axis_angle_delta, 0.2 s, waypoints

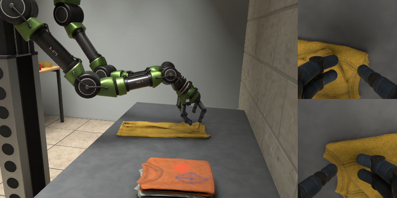R 760 -49 883, 24 4 -97, -97 5 -24, 25, tips 0 -22 146, 12 20 147, -12 21 146. L 742 84 883, 24 0 -97, 95 21 23, 26, tips 0 22 145, 12 -21 147, -12 -21 147. Base. Camera 677 -1136 1268, -11 96 -26, 99 12 1

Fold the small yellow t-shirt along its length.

right position: 2.1 0.4 0.4; rotation: -0.03 1.00 -0.08 6.1; gripper: 3.3; thumb: 0.0 -0.3 0.0; index: 0.0 0.4 0.0; middle: 0.0 0.3 0.0
left position: 1.6 0.2 0.4; rotation: -0.28 0.96 0.00 6.1; gripper: 3.4; thumb: 0.0 0.5 0.0; index: 0.0 -0.5 0.0; middle: 0.0 -0.5 0.0
base: 0.0 0.0 0.0
